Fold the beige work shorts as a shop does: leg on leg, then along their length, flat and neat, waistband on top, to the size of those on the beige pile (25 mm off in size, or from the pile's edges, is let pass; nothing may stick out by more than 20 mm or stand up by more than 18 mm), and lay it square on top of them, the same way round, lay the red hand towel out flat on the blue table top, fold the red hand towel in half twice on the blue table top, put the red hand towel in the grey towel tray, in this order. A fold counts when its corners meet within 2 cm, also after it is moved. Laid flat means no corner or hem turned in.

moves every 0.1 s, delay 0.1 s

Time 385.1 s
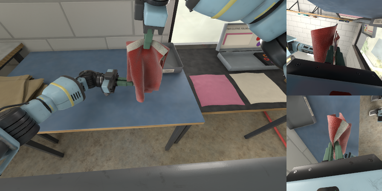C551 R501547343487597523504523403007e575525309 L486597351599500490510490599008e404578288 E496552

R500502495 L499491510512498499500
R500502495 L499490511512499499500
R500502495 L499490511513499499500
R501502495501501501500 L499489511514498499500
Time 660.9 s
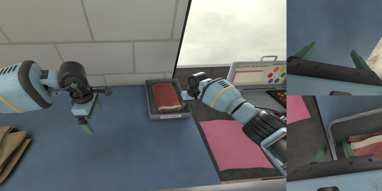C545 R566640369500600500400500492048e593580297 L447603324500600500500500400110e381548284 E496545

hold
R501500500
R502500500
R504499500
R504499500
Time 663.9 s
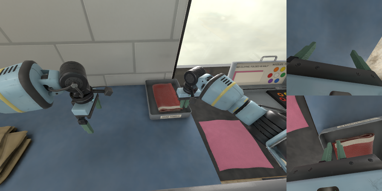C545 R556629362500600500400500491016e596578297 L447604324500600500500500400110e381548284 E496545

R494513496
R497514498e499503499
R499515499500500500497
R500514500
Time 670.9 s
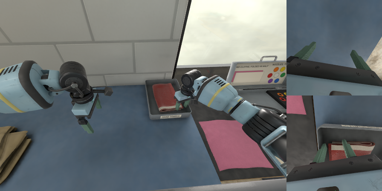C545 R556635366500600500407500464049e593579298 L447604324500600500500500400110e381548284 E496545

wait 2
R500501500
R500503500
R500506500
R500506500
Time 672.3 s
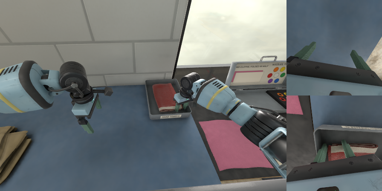C545 R555639366500600501407500464046e592580298 L447604324500600500500500400110e381548284 E496545

hold
hold
R501501500500500499497
R501500500
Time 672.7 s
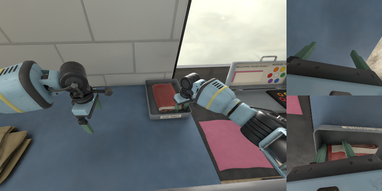C545 R555639366499600501407500464049e592580298 L447604324500600500500500400110e381548284 E496545

R501499500
R501497499
R501497497
R501499497
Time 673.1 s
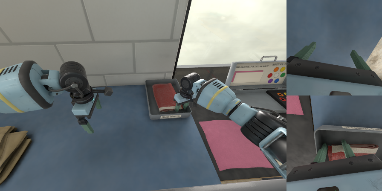C545 R556638365500600501407500464046e593580297 L447604324500600500500500400110e381548284 E496545

R500502497500500500503
R500504499
R500505500
R500504500500500500497
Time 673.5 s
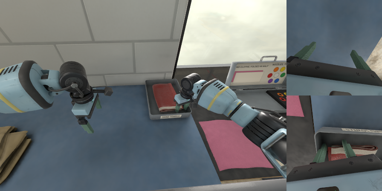C545 R556639364500600501407500464049e594581297 L447604324500600500500500400110e381548284 E496545

hold
hold
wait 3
R500500501500501500500
R500499501500503500503
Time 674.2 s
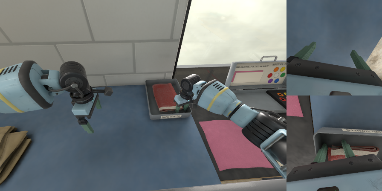C545 R556640364500600501407500464046e593581297 L447604324500600500500500400110e381548284 E496545

R500499502500504500500
R500499503500503500497
R500500504
R500500505500501500500
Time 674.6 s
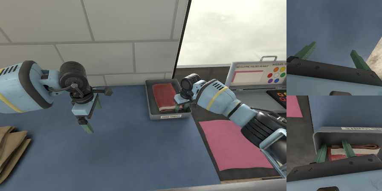C545 R556640365500600501405500468047e593581297 L447604324500600500500500400110e381548284 E496545

R500501504
R500501502
R499502500
R500502500500500500503
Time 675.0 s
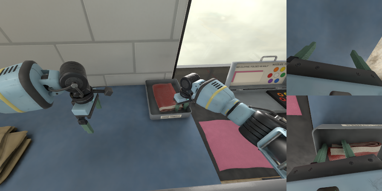C545 R556640367500600501405500469046e591580298 L447604324500600500500500400110e381548284 E496545

R500502500
R500502500
hold
R500500500
hold
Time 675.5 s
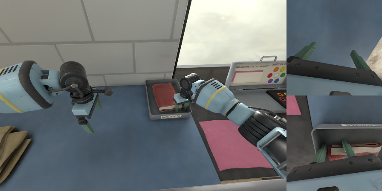C545 R556640367500600501405500469049e591581298 L447604324500600500500500400110e381548284 E496545

hold
R500501500500500500497
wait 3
R500500500
R499500500500500500495
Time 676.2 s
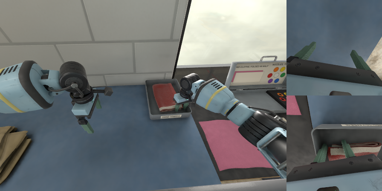C545 R556640367500600501405500469046e591581298 L447604324500600500500500400110e381548284 E496545

hold
R498501499500500500496
hold
hold
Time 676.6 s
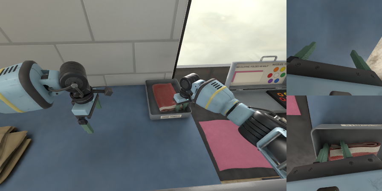C545 R555640367500600501405500469037e591581298 L447604324500600500500500400110e381548284 E496545

R499500500500500500495
hold
hold
hold
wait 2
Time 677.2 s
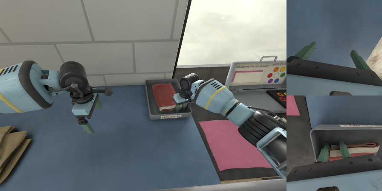C545 R555640366500600501405500469032e591581298 L447604324500600500500500400110e381548284 E496545

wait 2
R500500500500498500500
R501500500500495500500
R501500499500494500500
R501500499500493500500
R501500499500491500500
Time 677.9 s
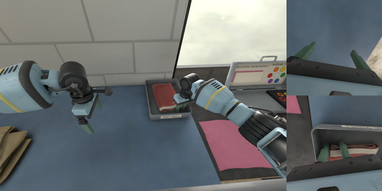C545 R555640366500600501407500464032e591581298 L447604324500600500500500400110e381548284 E496545

R502499500500490500500
R502499499500490499500
R502500498500491499500
R502500496500494500500
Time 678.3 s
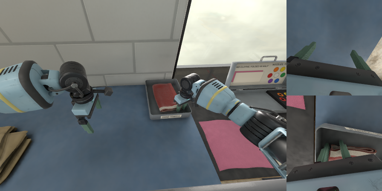C545 R556640366500600501413500451032e592580298 L447604324500600500500500400110e381548284 E496545

R502500494
R501500493500501500500
R501499494500502500500
R500494495499504500500
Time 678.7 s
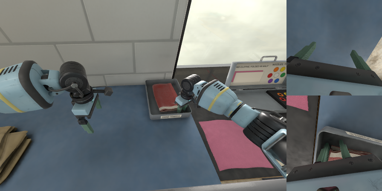C545 R556640363500600501415501447032e594581296 L447604324500600500500500400110e381548284 E496545

R500489496499507500503
R500485497500508500500
R501483499500509500508
R504483501500510500500
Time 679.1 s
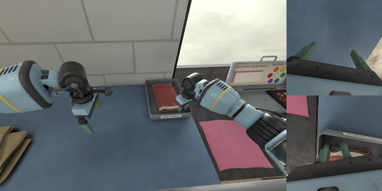C545 R557636362500600500411500455035e596580296 L447604324500600500500500400110e381548284 E496545

R508484503500510500507
R512486503499510500500
R513488504500510500516
R512492505500509500500
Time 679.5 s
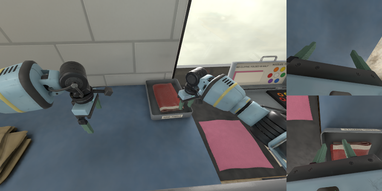C545 R560629362500600500405500468050e598578296 L447604324500600500500500400110e381548284 E496545

R511495505500508500516
R510496505500508500500
R510497505500507500512
R510498505500506500500
